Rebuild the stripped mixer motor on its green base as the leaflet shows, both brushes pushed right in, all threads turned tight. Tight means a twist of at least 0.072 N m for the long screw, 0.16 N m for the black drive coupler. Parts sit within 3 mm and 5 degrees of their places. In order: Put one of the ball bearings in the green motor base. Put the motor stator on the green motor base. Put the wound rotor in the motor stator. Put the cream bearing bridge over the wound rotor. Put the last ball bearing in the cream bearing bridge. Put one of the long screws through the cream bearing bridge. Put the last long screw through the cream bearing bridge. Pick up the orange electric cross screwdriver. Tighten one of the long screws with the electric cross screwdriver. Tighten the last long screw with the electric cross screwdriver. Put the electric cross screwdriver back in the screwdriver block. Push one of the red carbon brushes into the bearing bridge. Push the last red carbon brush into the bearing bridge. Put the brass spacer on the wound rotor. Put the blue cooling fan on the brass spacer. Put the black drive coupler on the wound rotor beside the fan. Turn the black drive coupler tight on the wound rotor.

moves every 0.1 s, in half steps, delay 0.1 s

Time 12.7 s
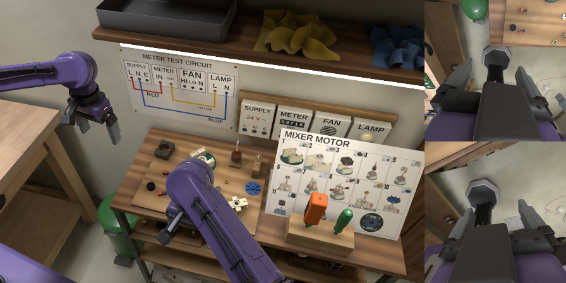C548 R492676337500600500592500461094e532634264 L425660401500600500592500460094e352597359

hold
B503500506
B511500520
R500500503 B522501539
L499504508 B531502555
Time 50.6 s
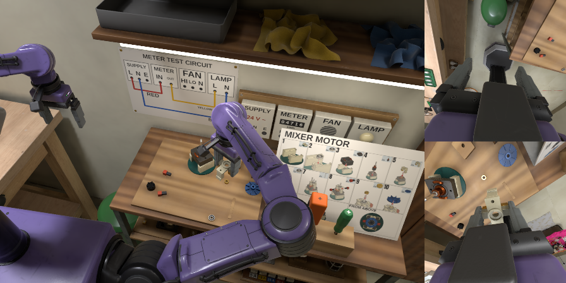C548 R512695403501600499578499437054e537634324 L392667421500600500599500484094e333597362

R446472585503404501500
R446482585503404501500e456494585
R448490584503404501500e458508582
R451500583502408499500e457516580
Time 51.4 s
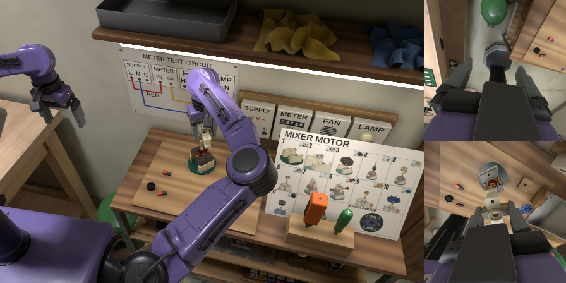C548 R494690431500600499592500539054e522632352 L392667421500600500599500484094e333598362

R493518514
R500508504
hold
hold
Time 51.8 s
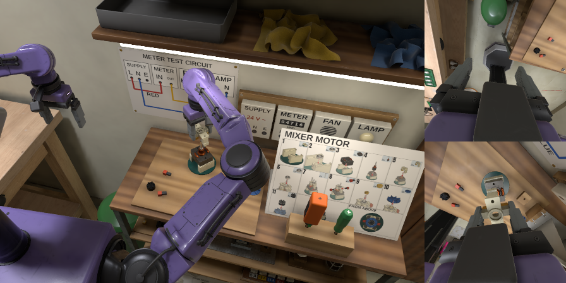C548 R492694435500600500585500553054e520634356 L392667421500600500599500484094e333598362

hold
hold
hold
hold
R502498499
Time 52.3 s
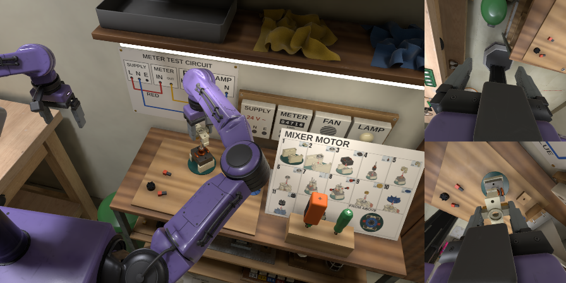C548 R492694435500600500585500553054e520634356 L392667421500600500599500484094e333598362

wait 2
R500518500
R500540500499500498500
R502564499
R500574500e506532508
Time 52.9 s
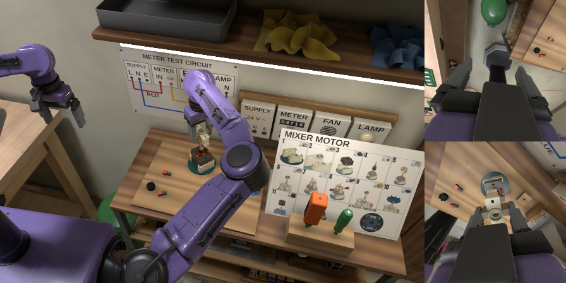C548 R492696435500600500585500553054e520635356 L392667421500600500599500484094e333598362

R500576500
R500570500
R502552499
R499532498
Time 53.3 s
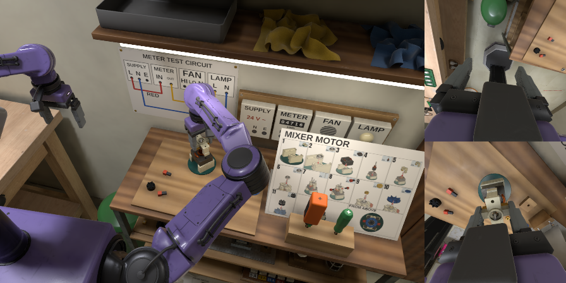C548 R493709435501600500585500553054e521640358 L392667421500600500599500484094e333598362

R499518498
R499514498
hold
hold
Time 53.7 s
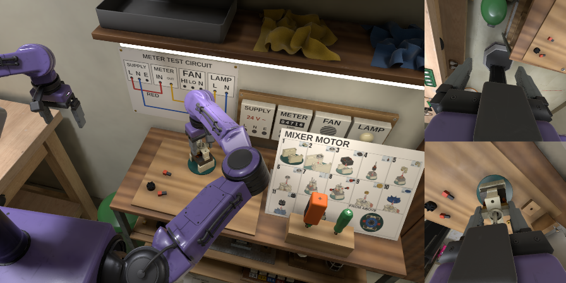C548 R493713435501600500585499553054e521642358 L392667421500600500599500484094e333598362

hold
R500500500500500500510
R501496502500500500507
R501474502
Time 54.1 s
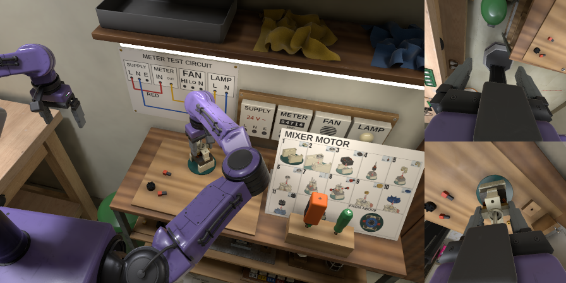C548 R493714435501600500585499553055e521642358 L392667421500600500599500484094e333598362

R501452497
R503450481500506500500e513482479
R507466456498518501500
R515488415498536501500
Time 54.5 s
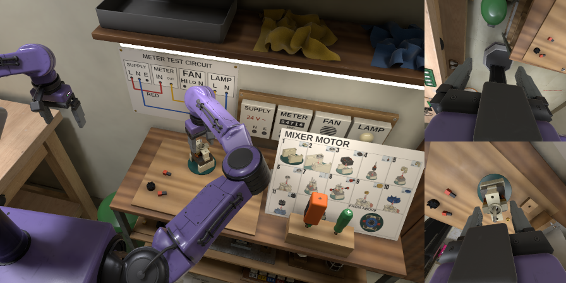C548 R493708435501600500585499553061e521640357 L392667421500600500599500484094e333598362

R522502377500552500500
R529514347500562500500e579502376
R528522335498566501500e577524363
R527532333498568501500e570550357
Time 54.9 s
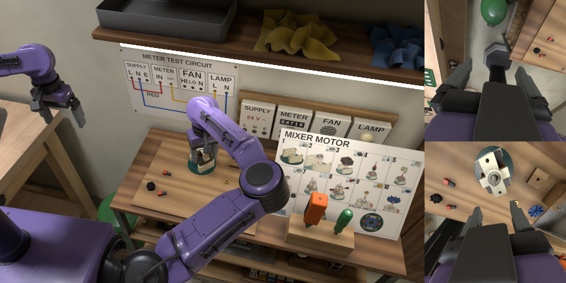C548 R496707417501600501596499529061e531637342 L392667421500600500599500484094e333598362

R525544338498566501500
R521562353498562501500
R516576373498552501500
R511578410496538502500
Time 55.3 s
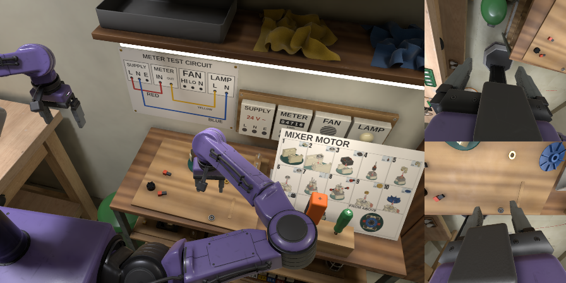C548 R501714390500600501600500491061e542648317 L392667421500600500599500484094e333598362

R507568447497522499500
R503544477497510499500
hold
R499506498
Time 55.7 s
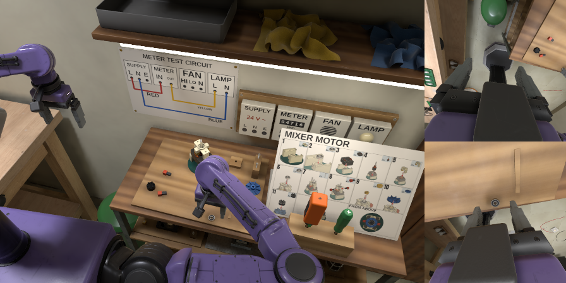C548 R502726378500600500597500474061e543659306 L392667421500600500599500484094e333598362

hold
hold
R500500500500500500477
hold
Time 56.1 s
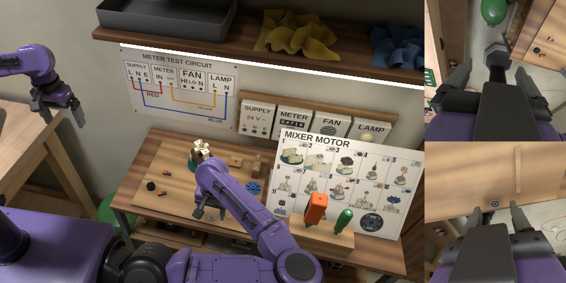C548 R502726378500600500597500474061e543659306 L392667421500600500599500484094e333598362

hold
hold
R500508500
R500524500
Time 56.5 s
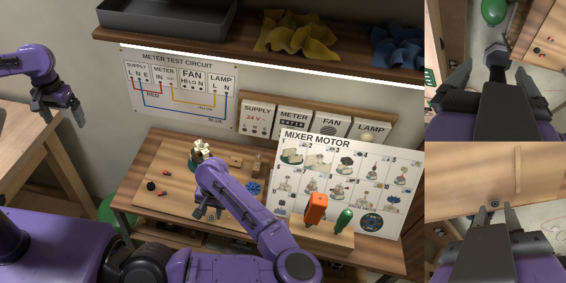C548 R502726378500600500597500474038e543659306 L392667421500600500599500484094e333598362

R500534500
R499536498
R500528500
hold
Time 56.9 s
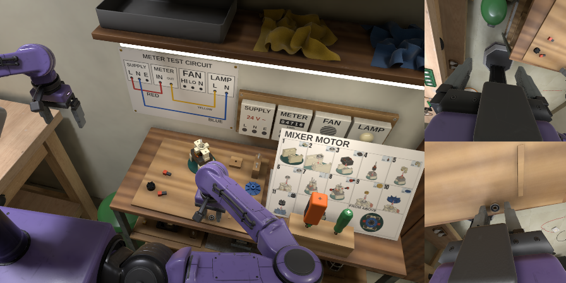C548 R502732378500600500597500474038e543659307 L392667421500600500599500484094e333598362

hold
hold
hold
R500500500500500500462
hold
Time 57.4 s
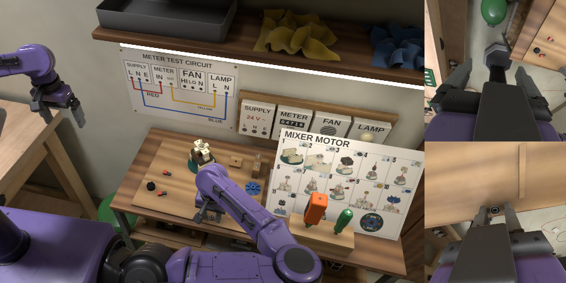C548 R502733378500600500597500474038e543659308 L392667421500600500599500484094e333598362

hold
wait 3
R498484501
R497454503
R496416515
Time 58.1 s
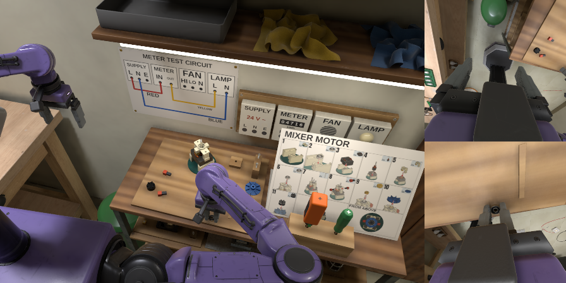C548 R502733378500600500597500474021e543659308 L392667421500600500599500484094e333598362

R495384533
R489372559
R486376587498498501500
R479392612e468394606
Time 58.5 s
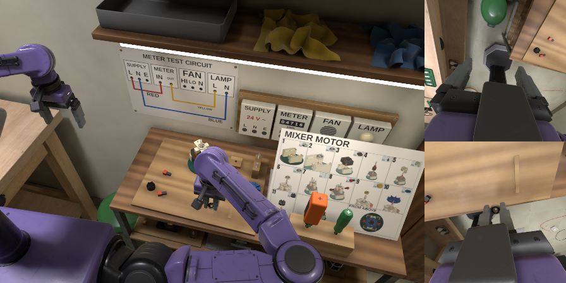C548 R501716383500600500597500474021e543654310 L392667421500600500599500484094e333598362

R477412631500496500500e455404616
R473432643e442420622
R472450650503496501500e430438625
R472466650e425460623
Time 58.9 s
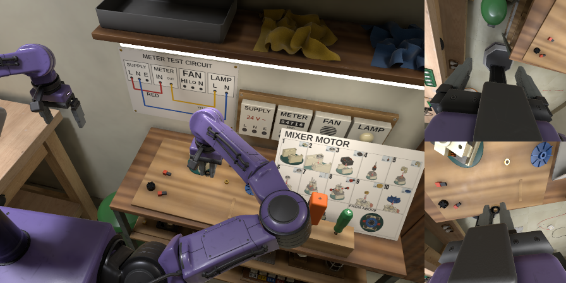C548 R498700403501600499597499475021e536637330 L392667421500600500599500484094e333597362

R473480647503496501500e421482618
R478494628
R484506597
R490512561
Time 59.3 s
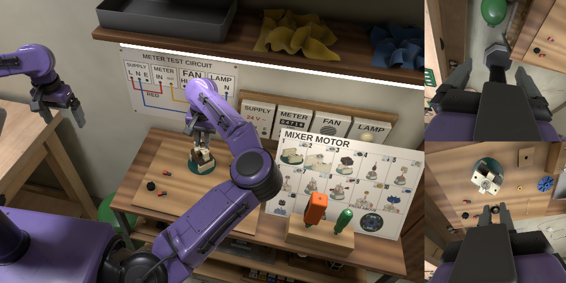C548 R494695428500600498597500477021e523631350 L392667421500600500599500484094e333598362

R498510529
hold
R503502501
hold
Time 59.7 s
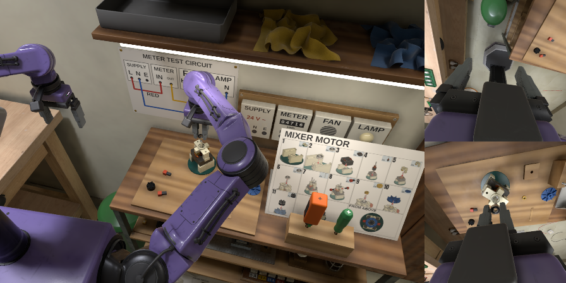C548 R492696435500600500597500478021e518632356 L392667421500600500599500484094e333598362

hold
R502504499
R502508499
R502520499
R502530499
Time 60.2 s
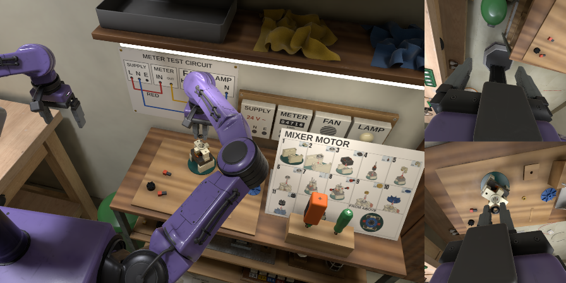C548 R493697435500600500597500477021e518632356 L392667421500600500599500484094e333598362

R500542500
R500548500e508522503
R500542500
R500530500
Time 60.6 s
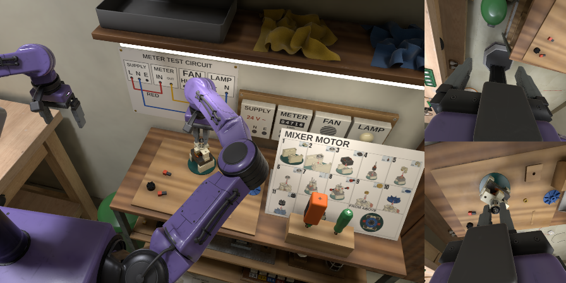C548 R493703435500600499597500478021e519635357 L392667421500600500599500484094e333598362

R500518500
R499514498502500499500
hold
hold
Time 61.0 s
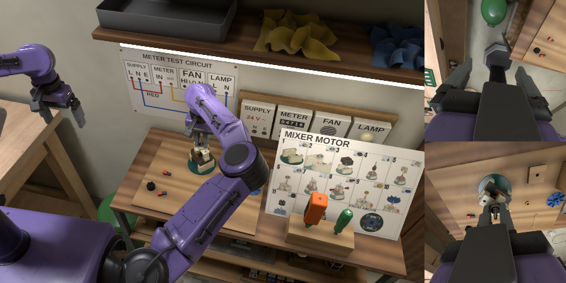C548 R493707435500600500597500478021e519637358 L392667421500600500599500484094e333597362

hold
hold
hold
hold
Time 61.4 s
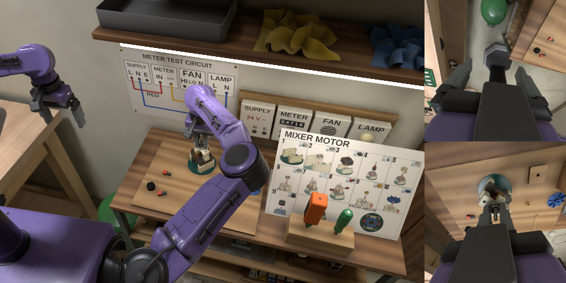C548 R493708435500600500597500478021e520637357 L392667421500600500599500484094e333597362

R500500500500500500510
R500500500500500500508
hold
hold
R500482500
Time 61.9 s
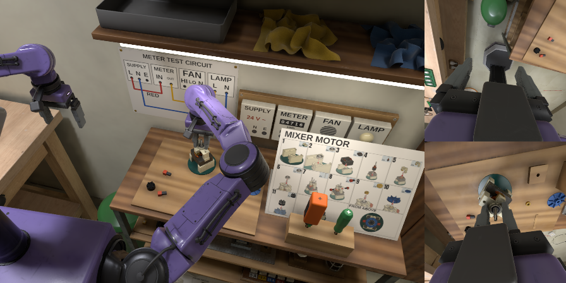C548 R493708435500600500597500478029e520637357 L392667421500600500599500484094e333597362

R499452498500498500500
R506416493500494500500
R517390479500488500500e510464469
R543384464500478500500e527470451
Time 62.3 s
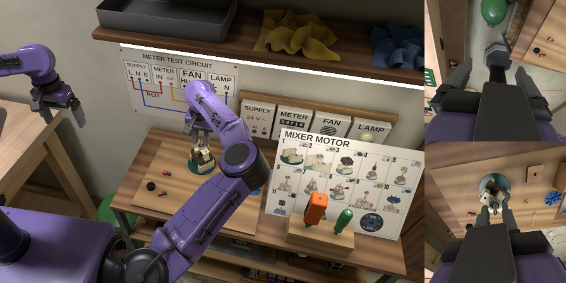C548 R493702435500600500598500479029e519634356 L392667421500600500599500484094e333597362

R574392445500466500500e543482435
R608414437498454501500e555500426
R631438436498446501500e557516427
R646466444497438499500e552530435
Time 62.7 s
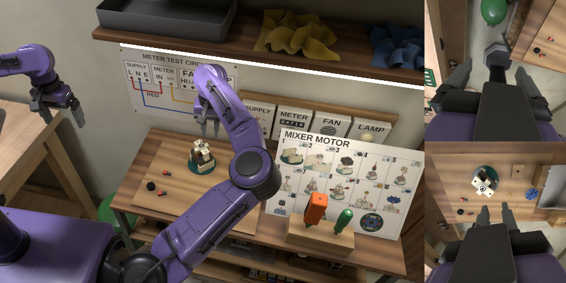C548 R503683427500600501600500495029e526630346 L392667421500600500599500484094e333598362

R654492458497434499500e543538448
R651518475499436498500e532542468
R640544491499444498500e522544490
R612560501499458498500
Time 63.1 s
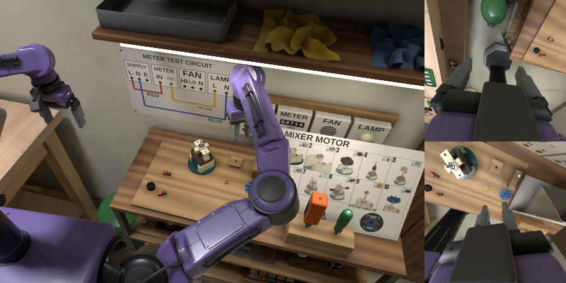C548 R528680420499600500595500532029e534636336 L392667421500600500599500484094e333598362

R574564504499474498500
R537552505499486498500
R514530502
hold
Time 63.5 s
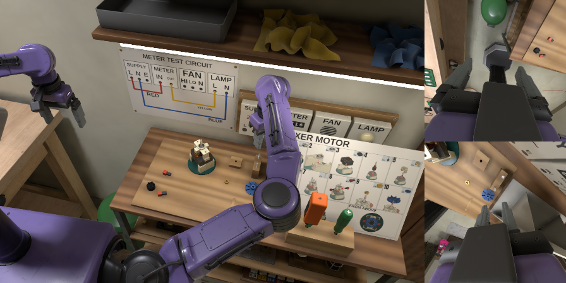C548 R543689420499600500587501549029e535642337 L392667421500600500599500484094e333598362

hold
hold
hold
R496504500500500500496
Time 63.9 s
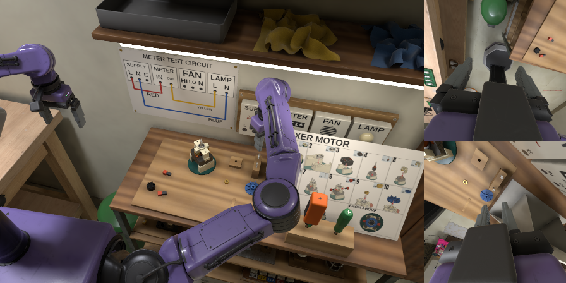C548 R543691420500600500587500550029e535642337 L392667421500600500599500484094e333598362

R491510500
R491526500
R494542501
R497570499
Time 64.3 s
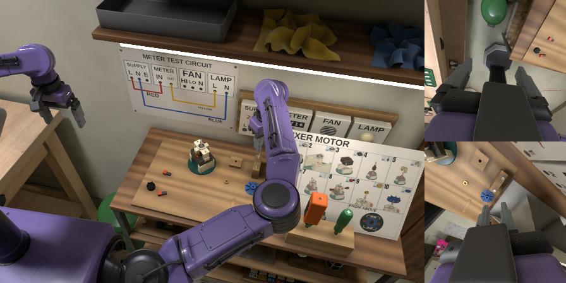C548 R542692420501600500586499550025e536642337 L392667421500600500599500484094e333598362

R499600498
R503626497498502505500
R505602502e507536501
R500578500
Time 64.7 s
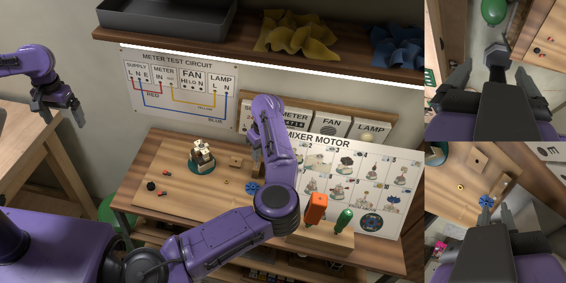C548 R542708420501600499587500550025e536646337 L392667421500600500599500484094e333598362

R495554498
R497530499
R500516500
hold
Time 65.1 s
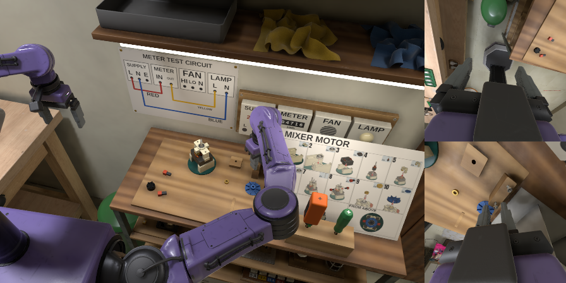C548 R542717420500600500587500550025e537650337 L391667421500600500599500484094e333598362

hold
hold
hold
hold
